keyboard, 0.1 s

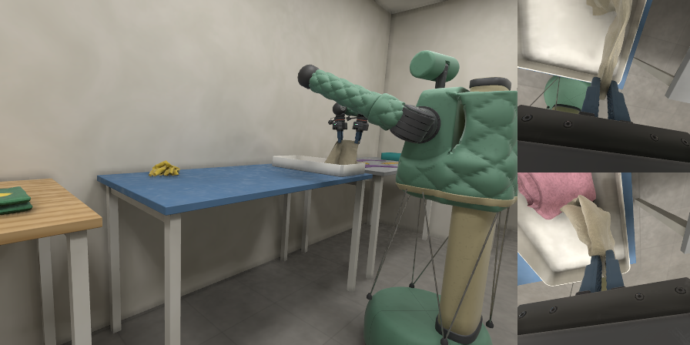R 535 41 1908, 9 99 -9, 72 0 70, 8. L 617 40 1821, -9 99 9, 72 0 70, 13. Base. Camera 1040, 1 14 99, 100 -4 0

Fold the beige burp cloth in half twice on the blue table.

R> d1 f7 x2 L> d1 f8 w1 x6
